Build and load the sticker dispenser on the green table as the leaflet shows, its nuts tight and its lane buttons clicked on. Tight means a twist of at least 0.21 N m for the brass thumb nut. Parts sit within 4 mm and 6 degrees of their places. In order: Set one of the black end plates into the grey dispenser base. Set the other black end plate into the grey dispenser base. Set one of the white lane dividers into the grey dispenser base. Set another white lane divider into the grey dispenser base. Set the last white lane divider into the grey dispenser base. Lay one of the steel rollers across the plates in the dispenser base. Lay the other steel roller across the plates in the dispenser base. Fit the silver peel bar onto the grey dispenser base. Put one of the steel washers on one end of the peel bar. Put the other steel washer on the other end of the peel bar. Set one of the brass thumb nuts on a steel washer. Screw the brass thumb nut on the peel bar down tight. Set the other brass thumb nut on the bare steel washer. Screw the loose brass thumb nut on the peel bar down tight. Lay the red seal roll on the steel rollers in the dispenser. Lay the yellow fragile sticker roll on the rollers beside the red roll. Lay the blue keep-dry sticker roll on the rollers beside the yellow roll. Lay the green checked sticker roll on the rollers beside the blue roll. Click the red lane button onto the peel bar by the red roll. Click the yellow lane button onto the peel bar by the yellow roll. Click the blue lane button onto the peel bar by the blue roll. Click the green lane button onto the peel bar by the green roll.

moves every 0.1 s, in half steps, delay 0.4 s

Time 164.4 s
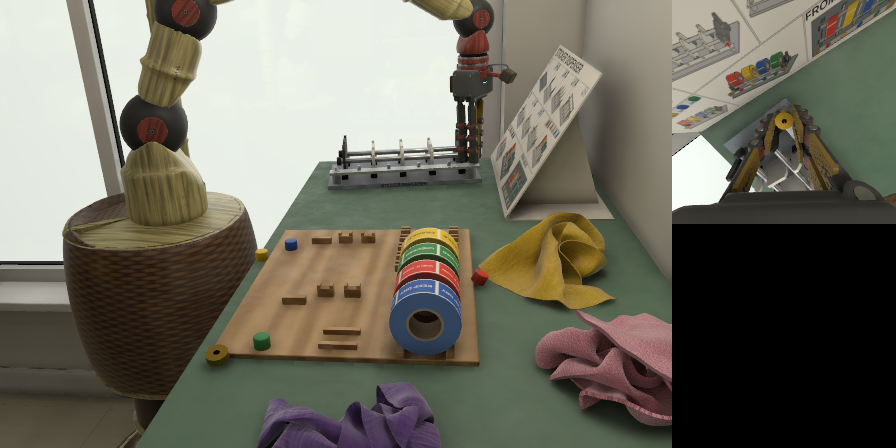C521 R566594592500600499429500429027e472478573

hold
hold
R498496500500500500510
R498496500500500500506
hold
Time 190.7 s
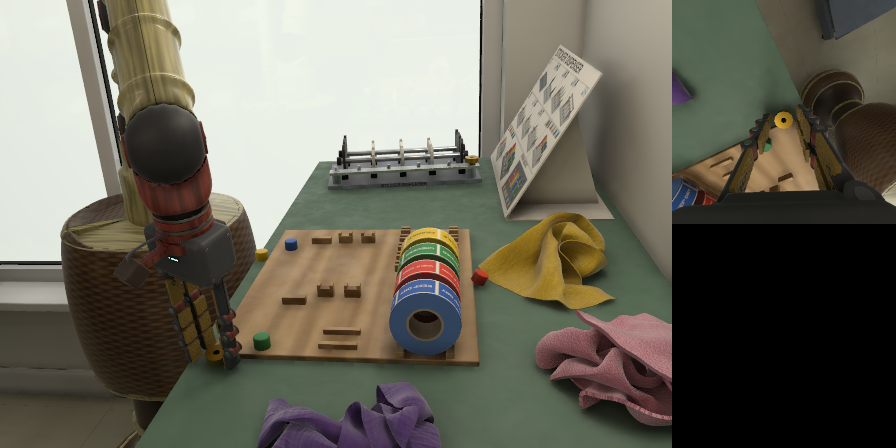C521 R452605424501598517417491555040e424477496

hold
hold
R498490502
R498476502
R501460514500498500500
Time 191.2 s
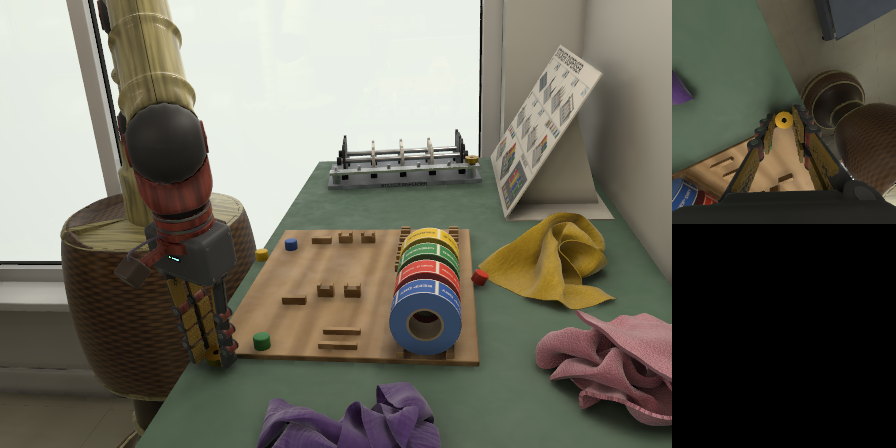C521 R452605424501599517417491555027e424477496

R504450532500496498500
R511454561498492498500
R517468587498488500500
R522482605498484500500
R524488609498482498500
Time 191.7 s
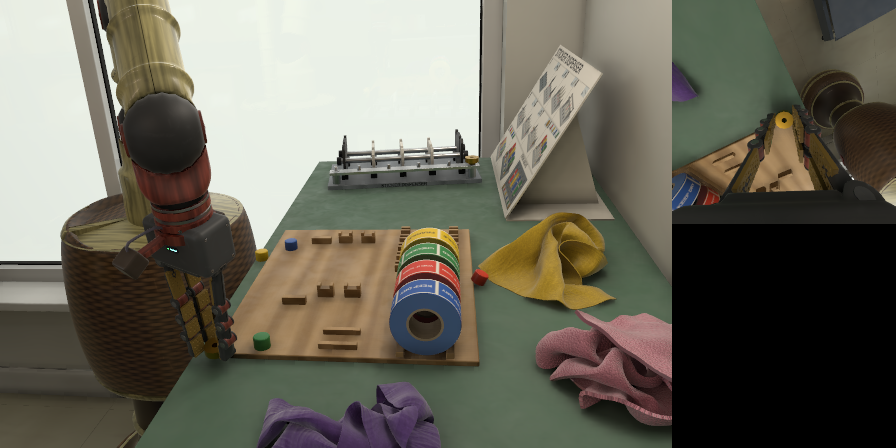C521 R452601425501599517417491554027e423475498

R522486609498484498500
R522486611500484498500
R522486611498484498500
R522488611498484498500
R524486609498484498500
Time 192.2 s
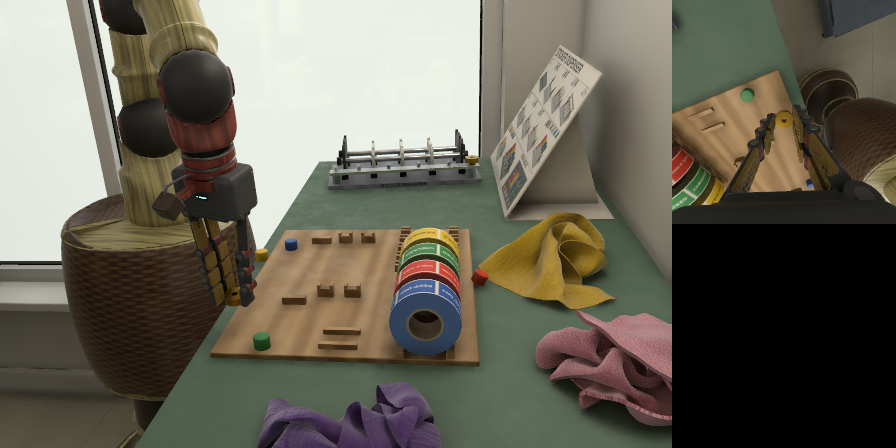C521 R457594447500599514411494545027e422465516

R524486609500482498500
R524486609500482498500
R522486611500484498500
R522486611498484498500
R524486611498484498500
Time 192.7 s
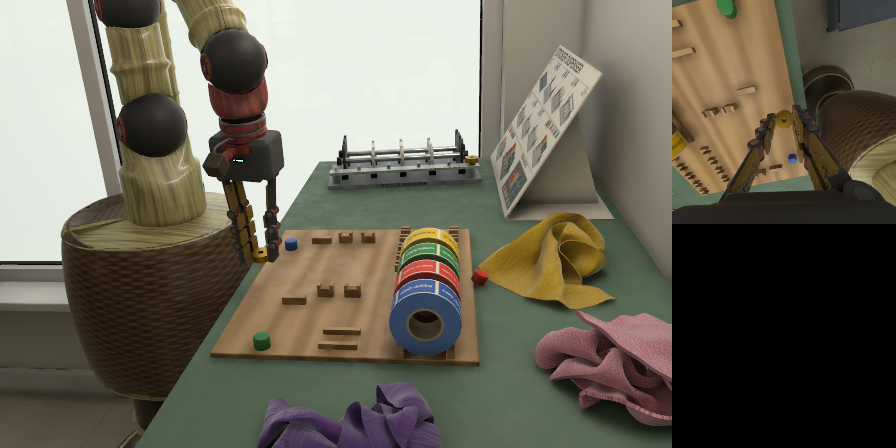C521 R463591475499599511405496532027e418459537

R524486609500484498500
R524486609500484498500
R524486609500484498500
R524486609500482498500
R524486609500482498500
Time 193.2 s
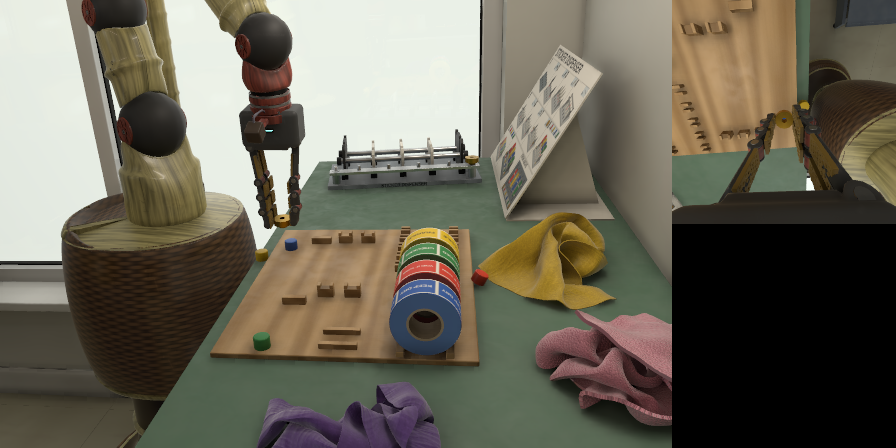C521 R470588506499600507401497515027e407456556

R524486609500484498500
R524484607502484498500
R524486607502484498500
R524486609500484498500
R524486609500484498500
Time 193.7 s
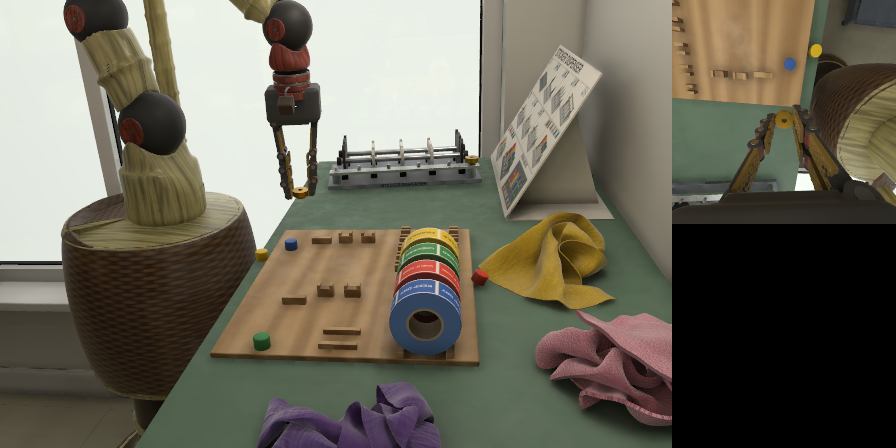C521 R476586532498600505400498502027e399455561

R524486609502484498500
R526486610502482498500
R526486610500482498500
R526486610500484498500
R523492599500486498500
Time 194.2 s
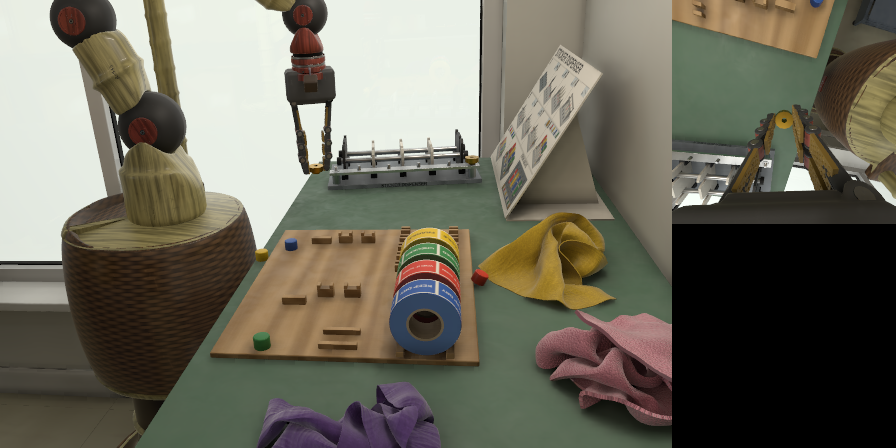C521 R483583563499600501401499486027e397455558

R519502583502488500500
R513514559502490500500
R508524531
R503522510
hold
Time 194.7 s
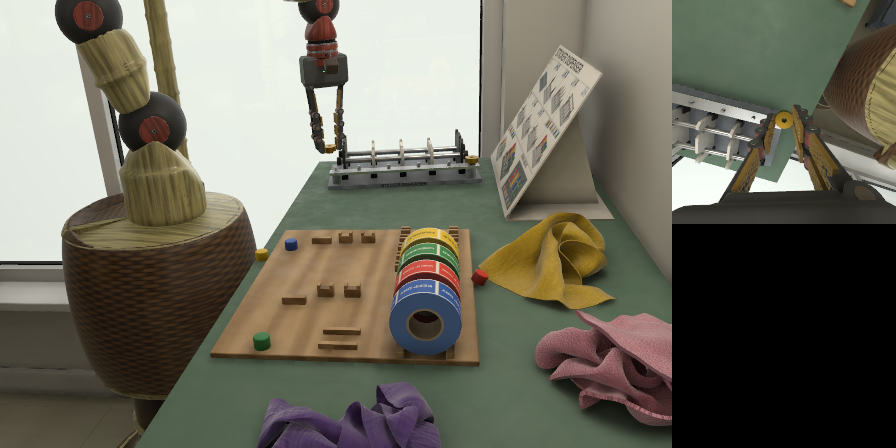C521 R489581588500600499404500473027e405455560

hold
hold
hold
hold
hold
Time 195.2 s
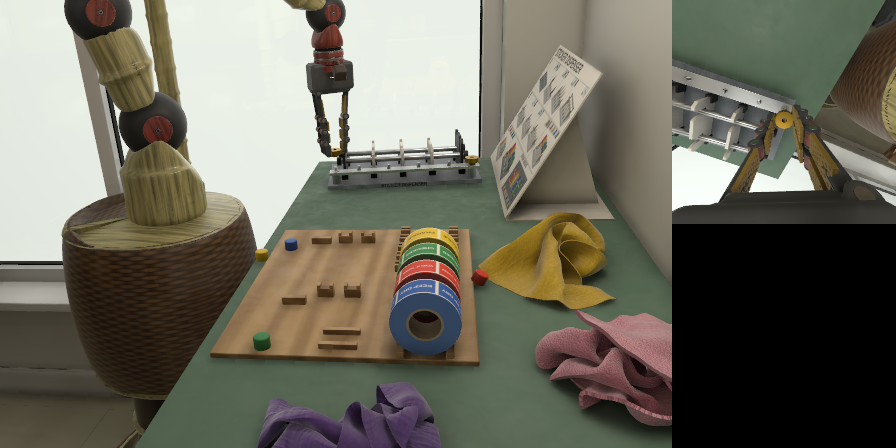C521 R491586596500600500405500469027e412456563

R496498496
hold
hold
hold
hold
hold
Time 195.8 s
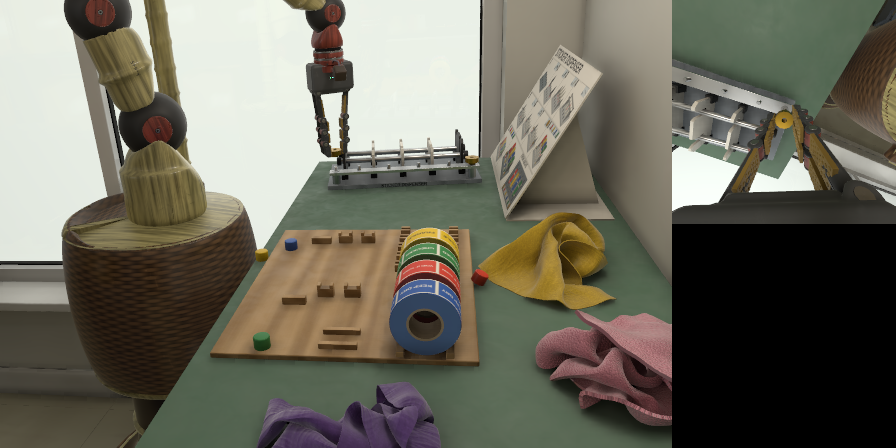C521 R491586596500600500405500469027e412455563

hold
R498506498
R498516498
R498524498
R498524498500502498500
R498520498
R498514500
R498506500
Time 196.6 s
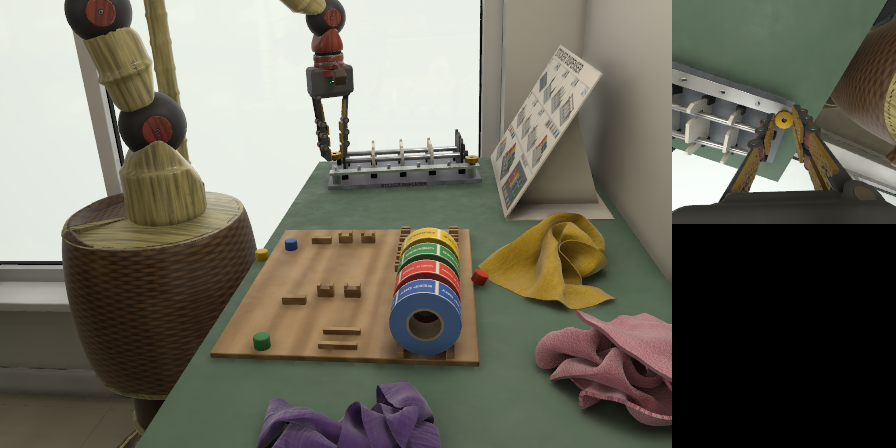C521 R491589596500600500405500469027e413456563

hold
hold
R498500500500518500500
R498500500502538500500
R498498500502556500500
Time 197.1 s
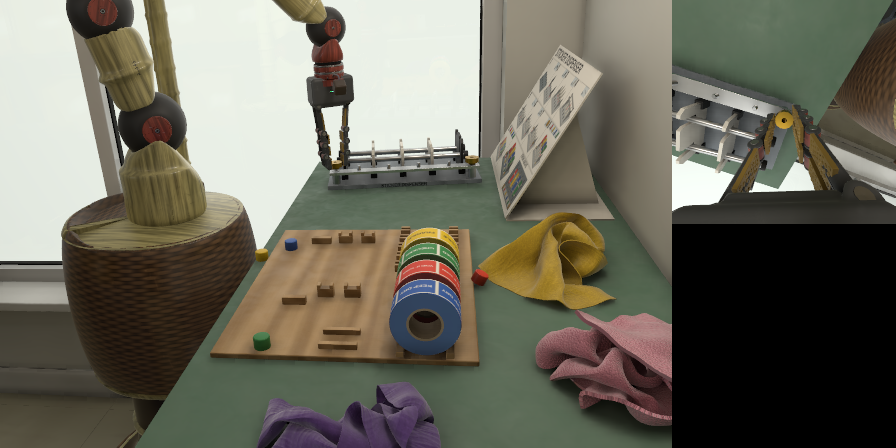C521 R491593596500600499405500470027e416457564

R498498500500566500500
R498498500500562498500
R498498500500550498500
R500498500502530500500
hold
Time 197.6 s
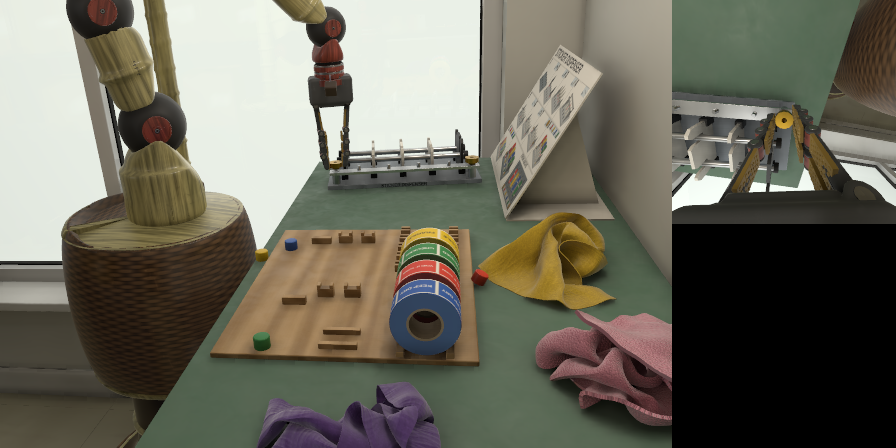C521 R491593596500600500400500504027e416457564

hold
R500498500500500498510
R500498500500500498506
hold
hold
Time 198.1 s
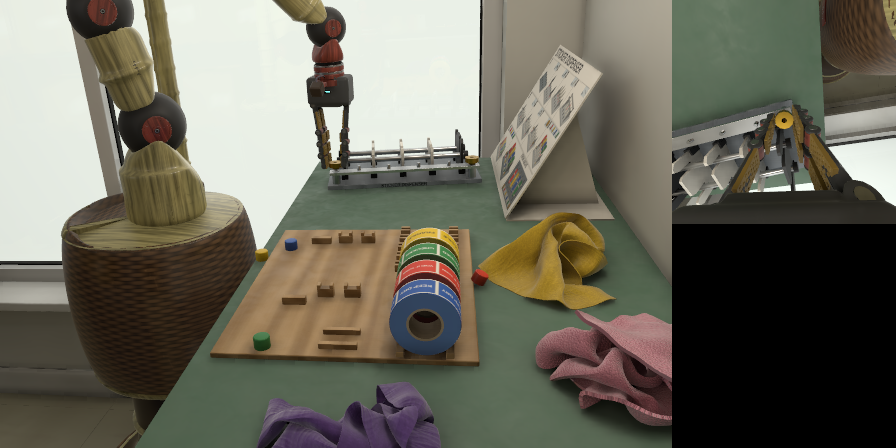C521 R491593596500600500404500527027e416457564

hold
hold
R496496496
R493496486
R489496475
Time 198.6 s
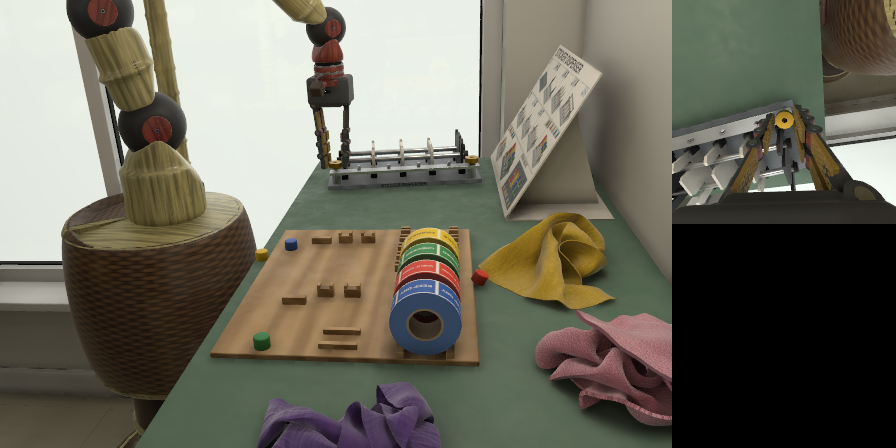C521 R491593596500600500404500527033e416457564

R493498476
R501498484
R508498504
R511496523
R512496533
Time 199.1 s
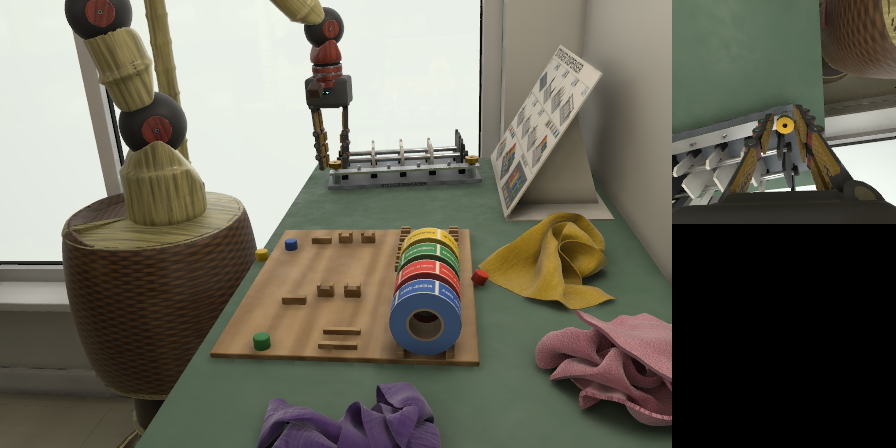C521 R490593592501600500404501527033e414457563

R512496535
R499496524
R489496511
R482496493
R483496477
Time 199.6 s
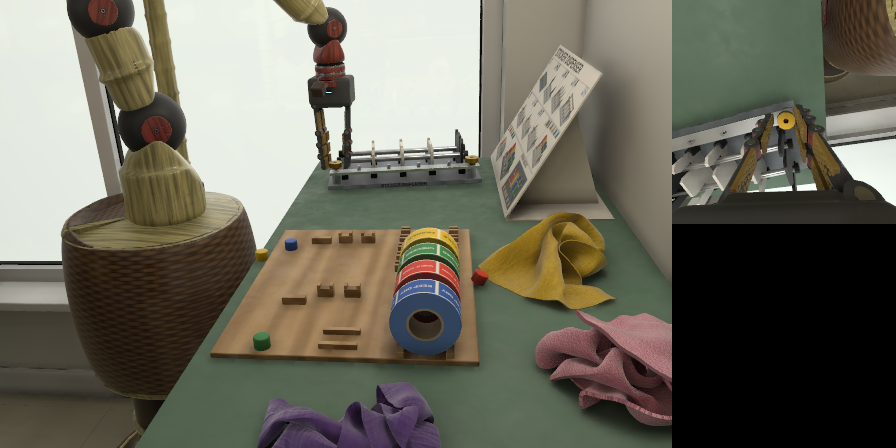C521 R491593596500600499404500527034e417457565

R486498467
R486498465
R497498474
R509496484
R516496505
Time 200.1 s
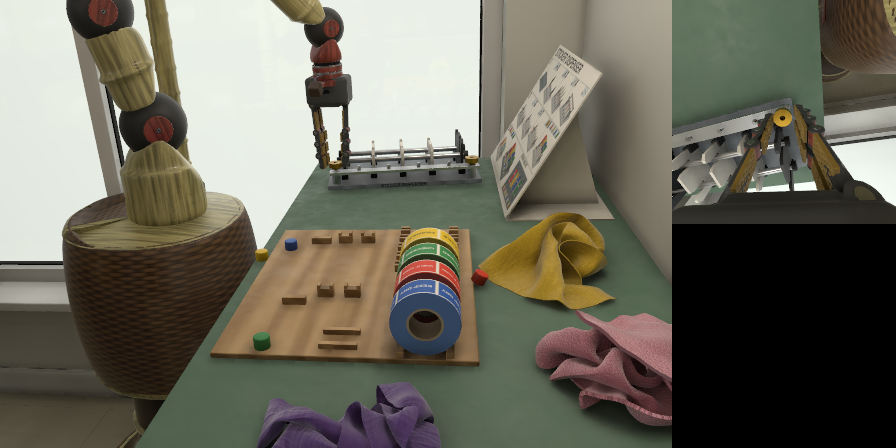C521 R490593595501600500404501527033e414457564

R513498523
R514496535
R510496533
R499496524
R487496509
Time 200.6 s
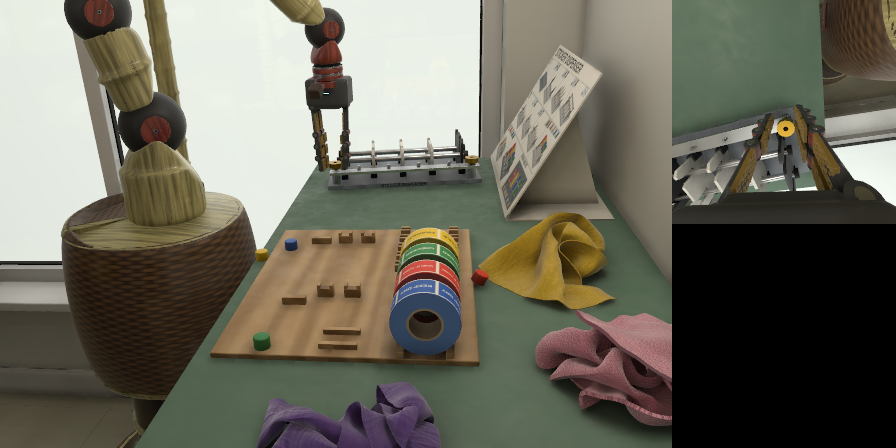C521 R490593593500600500404500527034e415457563

R482496491
R485498477
R488498469
R488498467
R496498472
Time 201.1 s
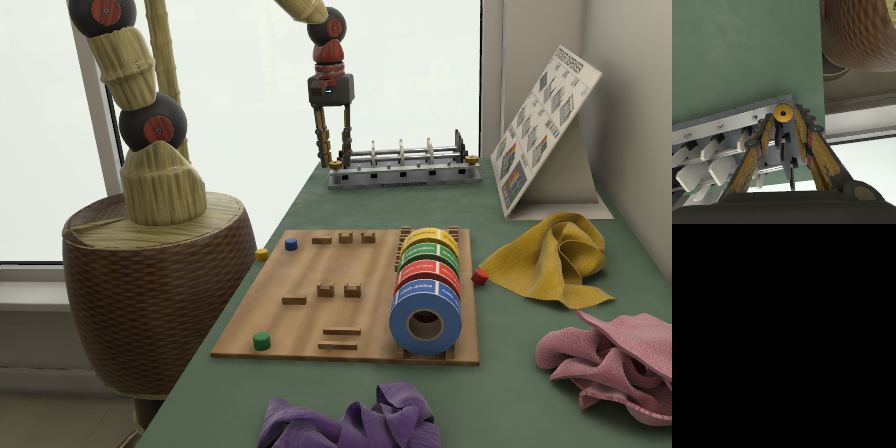C521 R491593598500600500404501527033e417457565

R507496484
R514496507
R513498525
R512498533
R510496533
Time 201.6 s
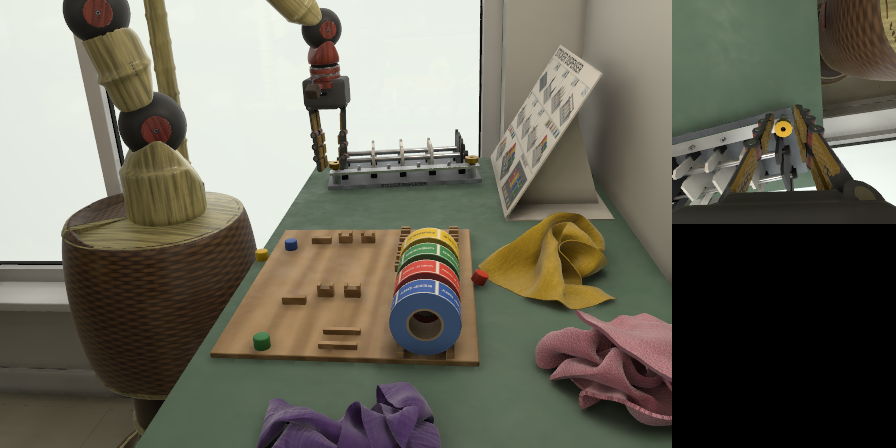C521 R490593591501600500404501527033e414456563

R501496522
R491496510
R482496493
R481496479
R488496469
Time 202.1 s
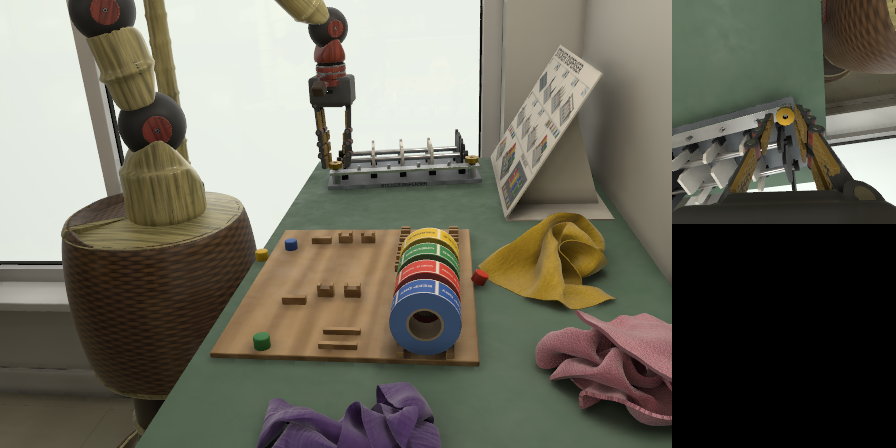C521 R492593598500600499404500527033e418457565

R488498465
R496498472
R507498484
R514498505
R513498523
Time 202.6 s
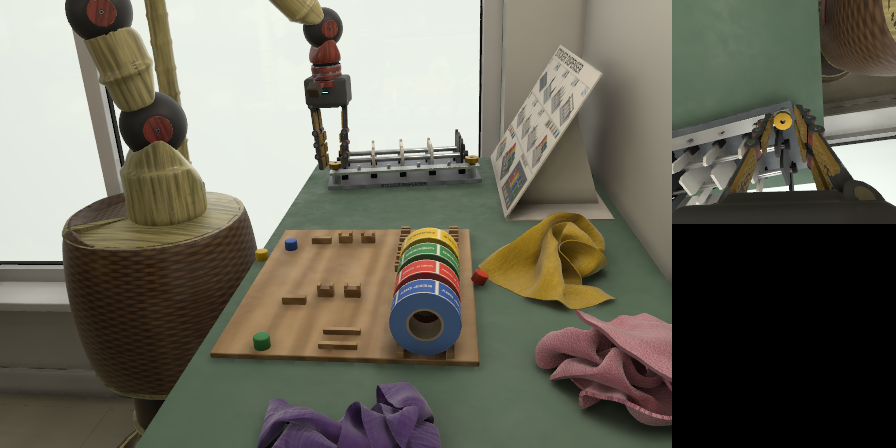C521 R489593594501600500404501527033e414457564

R512496533
R512496535
R501496524
R489496509
R484496491
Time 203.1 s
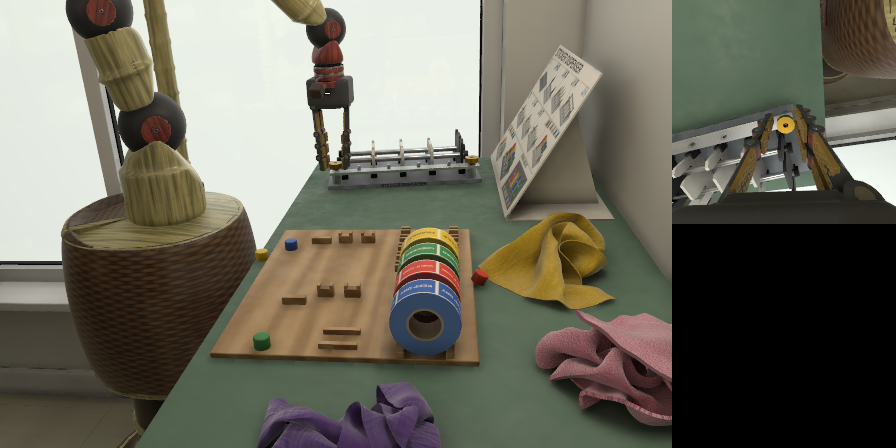C521 R491594595500600500404500527034e417457565

R483496477
R486496469
R488496467
R496498472
R507498484
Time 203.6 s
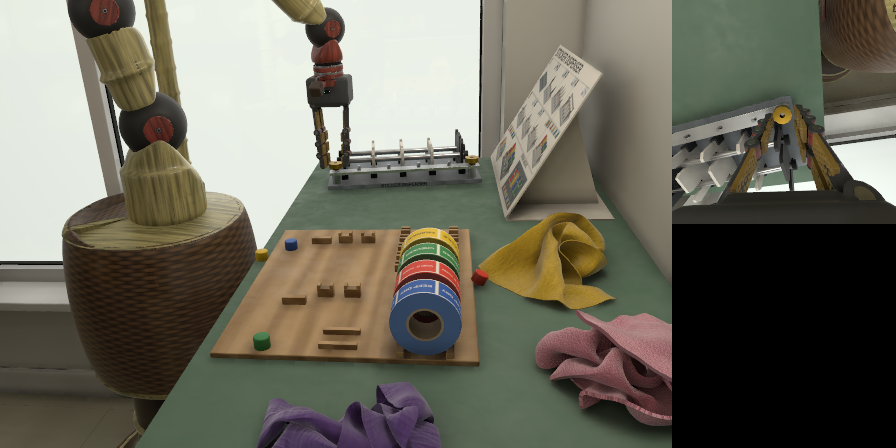C521 R490593597501600500404501527033e415457564

R514498505
R513498523
R512496533
R510496535
R501496524
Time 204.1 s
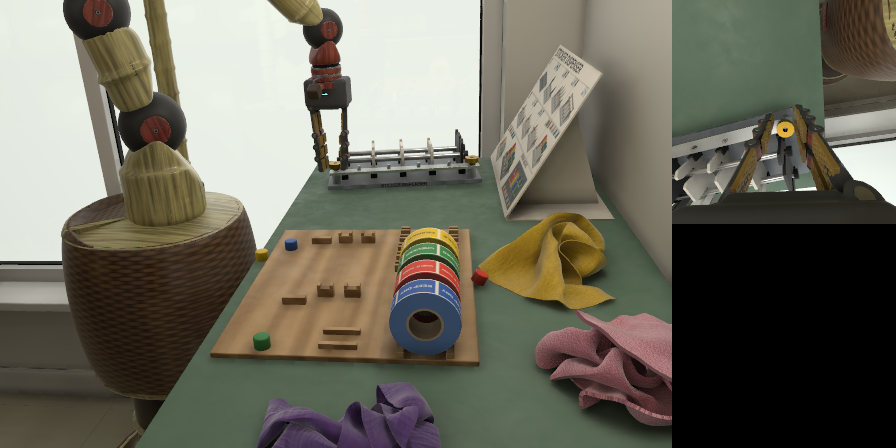C521 R490593592500600500404500527034e415457563

R489496509
R484496493
R485496479
R486496467
R488496465
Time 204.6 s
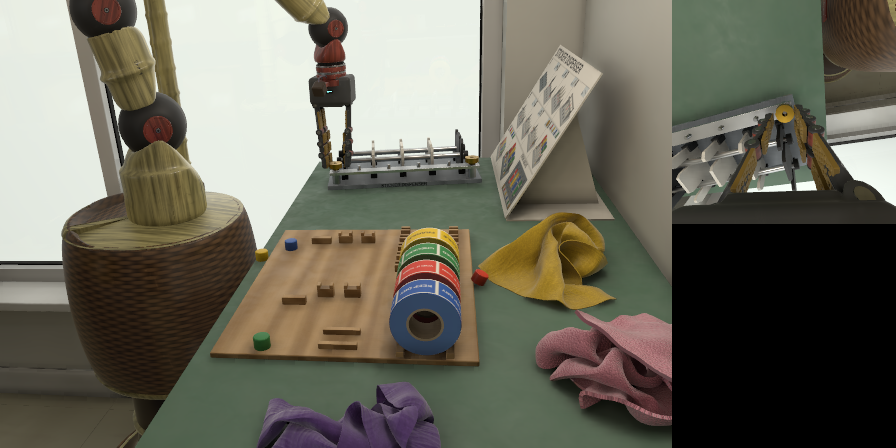C521 R491594598500600499404500527033e418457565

R496498472
R507498486
R514498507
R513496523
R512496533
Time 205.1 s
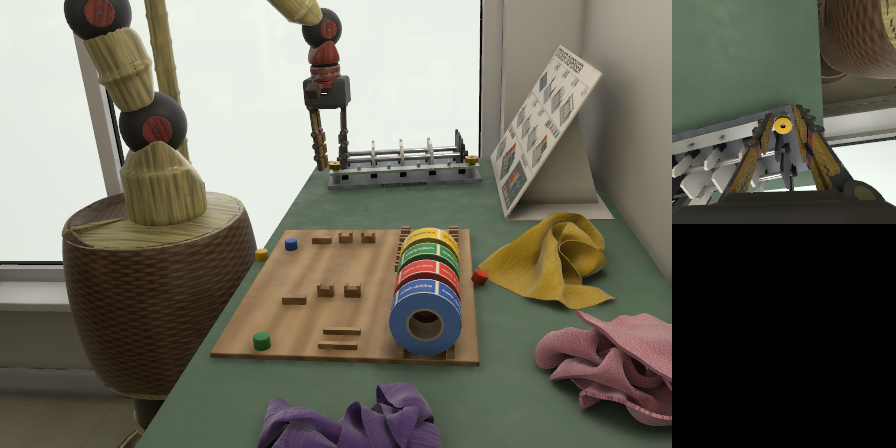C521 R489593592501600500404501527033e414456563

R510496533
R501496522
R491496512
R488496503
hold
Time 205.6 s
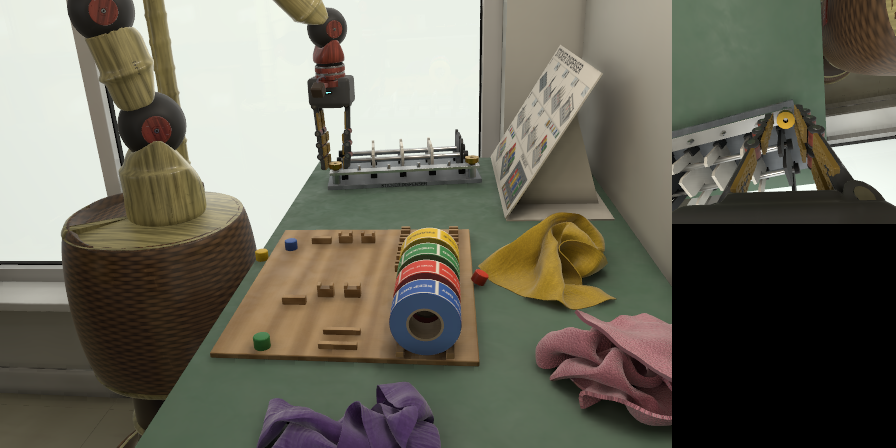C521 R491594597500600499404500527034e418457565

hold
R493496488
R487496477
R486496467
R488496465
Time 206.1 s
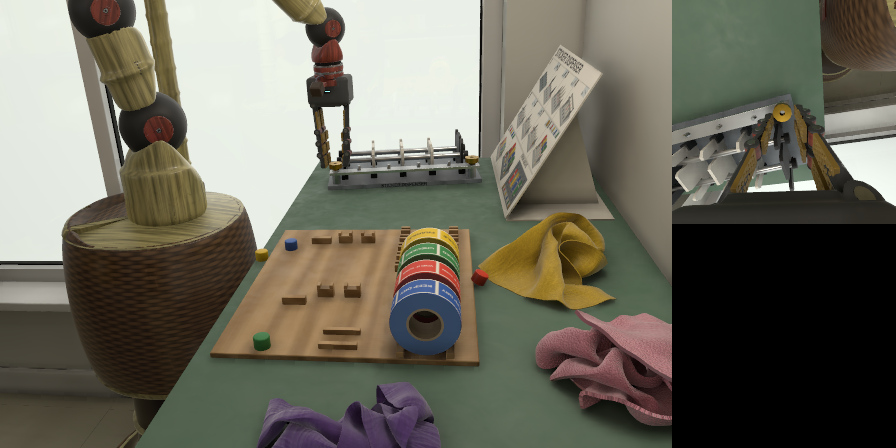C521 R491594599501600500404501527034e417457565

R496498470
R505498484
R514498507
R513498523
R512496533
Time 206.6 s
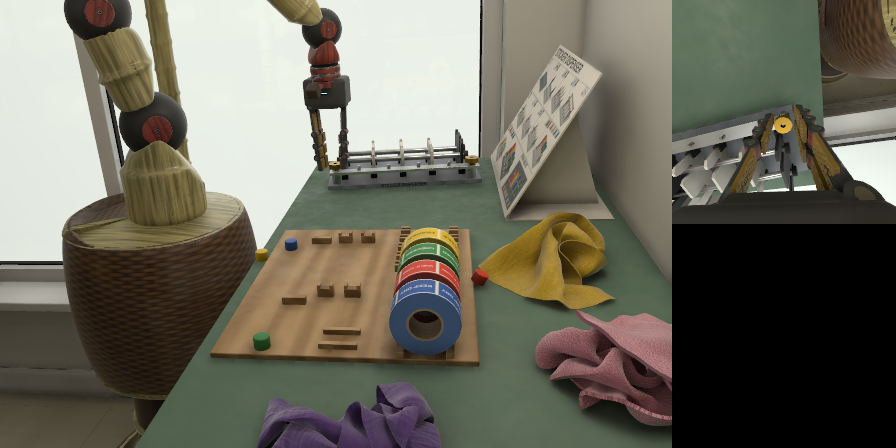C521 R489593592501600500404501527033e413456563

R510496533
R499496522
R489496509
R484496493
R483498479
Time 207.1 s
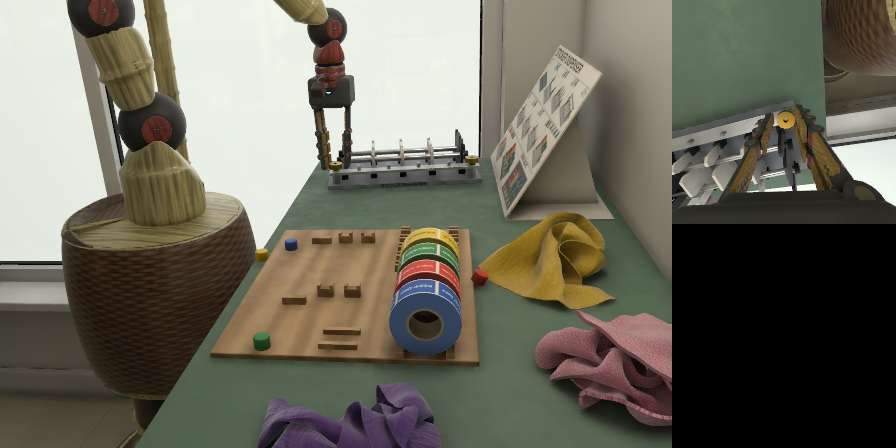C521 R492594597500600499404500527034e418457565

R486498467
R486498465
R498496472
R509496484
R514498505
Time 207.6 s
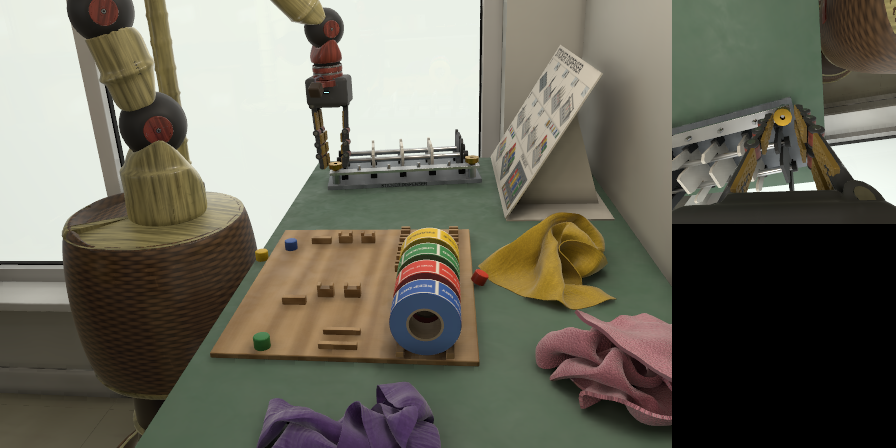C521 R490594595501600500404501527033e415457564

R513498523
R514498533
R510496533
R499496524
R489496511
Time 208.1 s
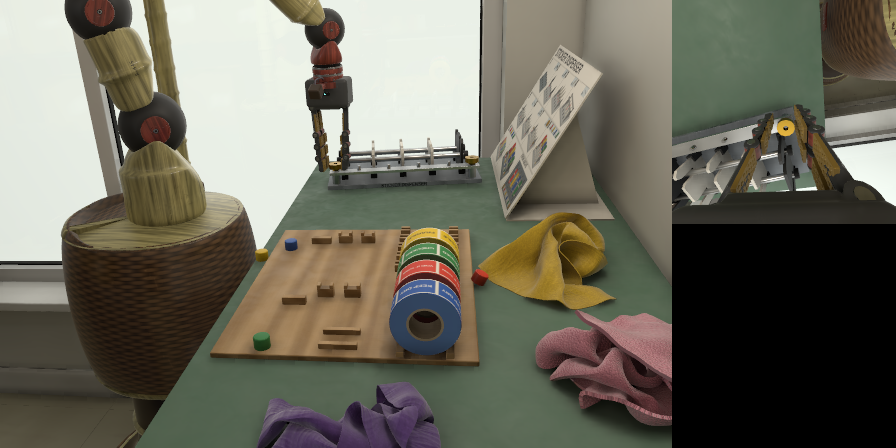C521 R490594593500600500404500527034e415457563

R484496493
R485496477
R486496467
R486498465
R495498474
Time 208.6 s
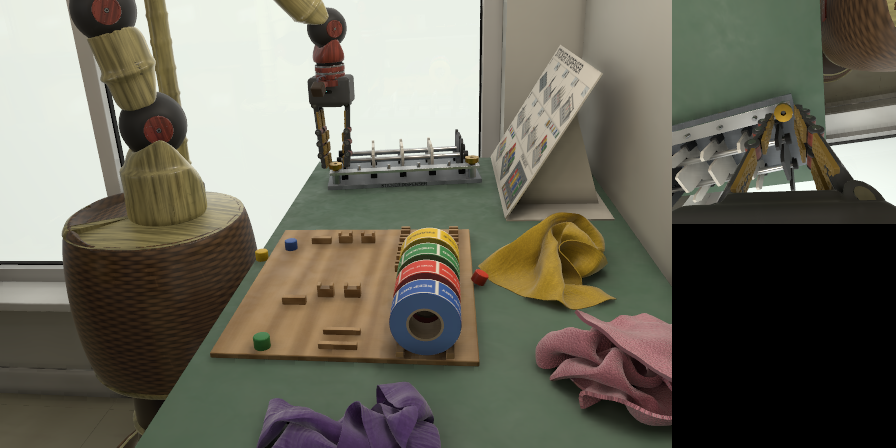C521 R490594598501600500404501527033e416457565

R509496486
R516496507
R513498523
R512498533
R510496533
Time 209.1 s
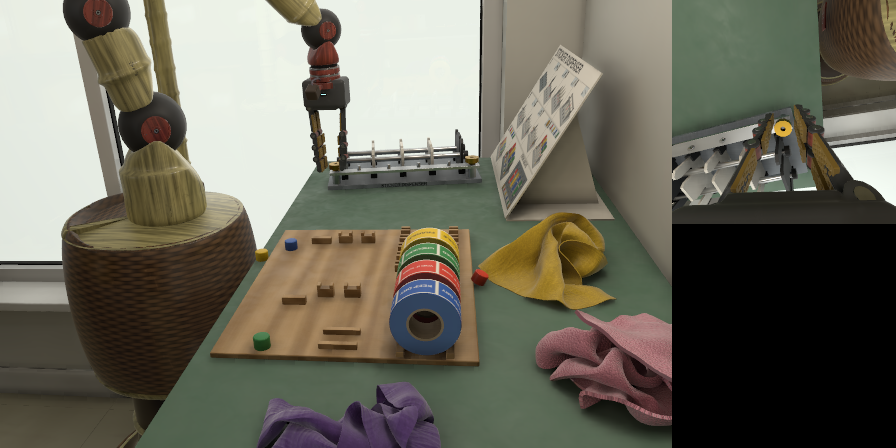C521 R490594592501600500404501527033e414456563

R499496522
R489496509
R482496493
R483496479
R486498467
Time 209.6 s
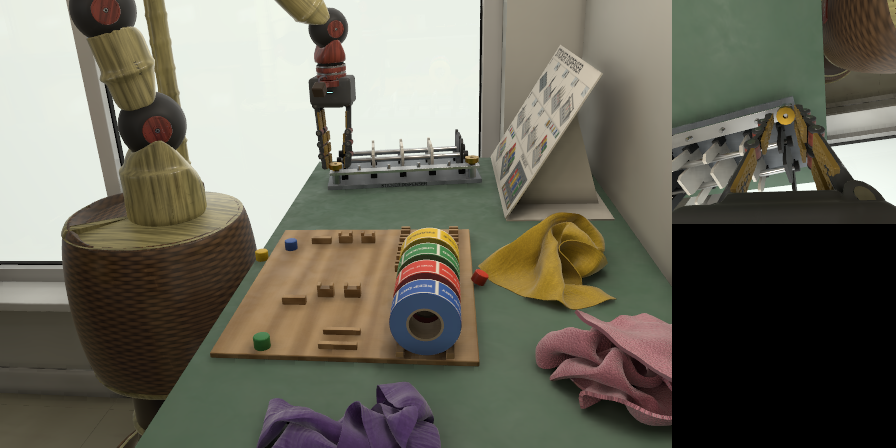C521 R492594598500600499404500527033e418457566

R486498465
R496498472
R509496484
R516498505
R513498523
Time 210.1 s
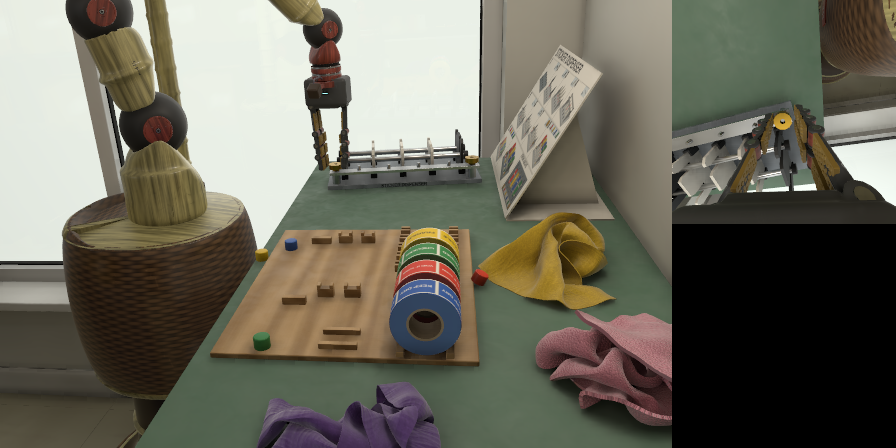C521 R489594593501600500404501527033e414456563

R514496535
R510496533
R499496524
R489496509
R484496493
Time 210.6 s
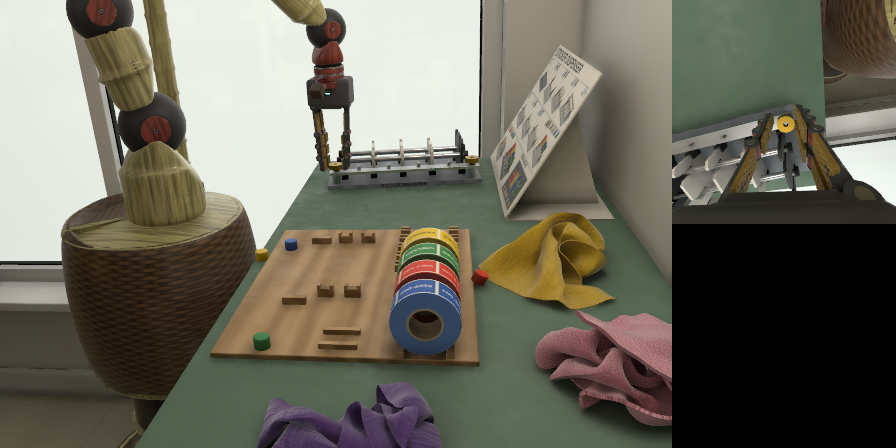C521 R491594594500600500404500527034e416457564

R483498477
R486498469
R488498465
R496498472
R509496484
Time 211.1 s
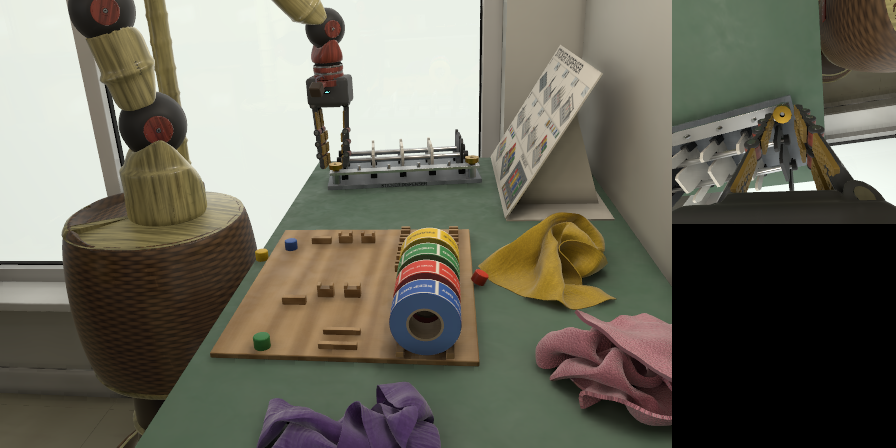C521 R490594598501600500404501527034e417457565

R514496507
R513498523
R512498533
R512496533
R501496524
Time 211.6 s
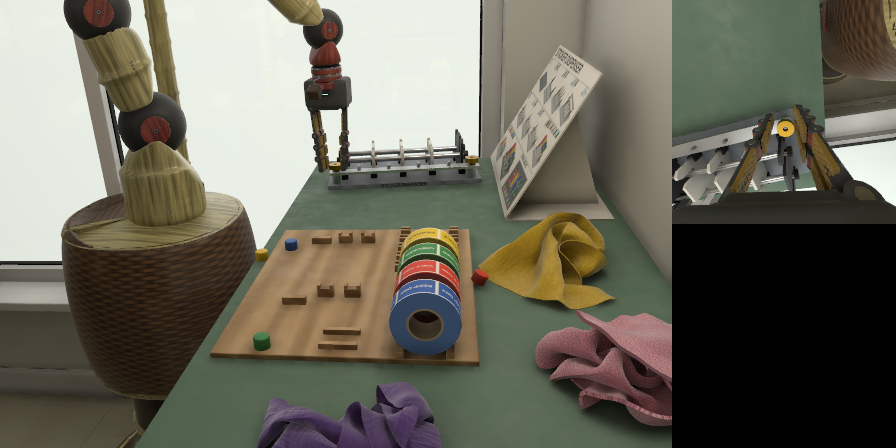C521 R490594591500600500404500527034e414456563

R491496512
R482496493
R483496477
R488496469
R488498465
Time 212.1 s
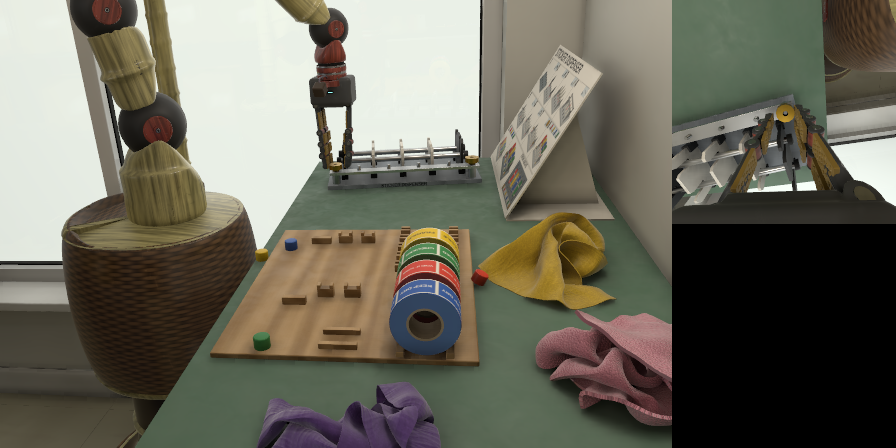C521 R492594599500600499404500527033e418457566

R496498472
R507496484
R514496507
R513498523
R514498535
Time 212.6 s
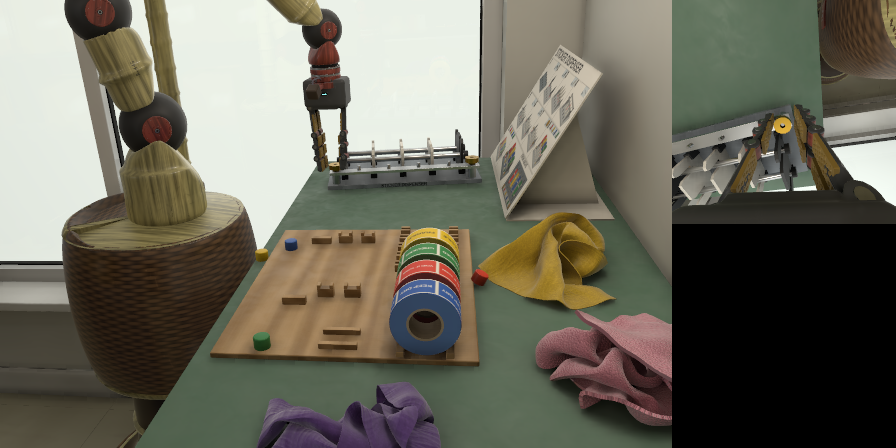C521 R489594592501600500404501527033e414456563

R512496535
R501496524
R493496516
R490496505
hold
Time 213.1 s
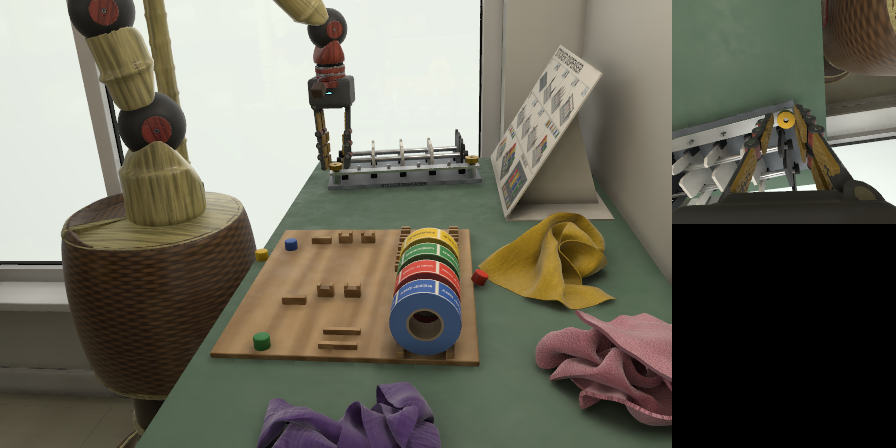C521 R491594597499600499404500527034e418457565

R496496498
hold
R496498496
R493498488
R487498477
